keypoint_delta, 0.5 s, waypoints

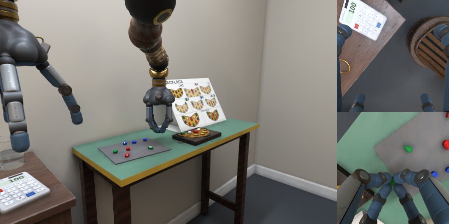R -38 249 884, 0 100 0, -72 0 69, 13, tips 0 -17 178, 16 -1 177, 0 16 178, -16 0 178. L -282 101 380, 0 100 0, 78 0 63, 195, tips 0 110 179, 110 0 179, 0 -110 179, -110 0 179. Camera 323, 0 20 98, 100 0 0

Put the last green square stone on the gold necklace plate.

R590500589491500511510500493t500502499i496500498m500496498r504500498 L500500501500501499500500500
